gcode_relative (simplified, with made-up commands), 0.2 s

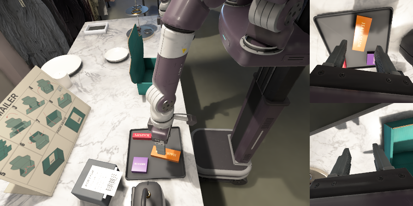R 399 -228 159, 1 -1 -100, 2 100 -1, 51. L 374 426 99, 1 1 -100, 18 98 1, 64. Base. Camera 325 761 663, 13 -68 -73, -99 -10 -8

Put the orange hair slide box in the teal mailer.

T2 G91 G1 X-0.3 Y-0.3 Z-4.9
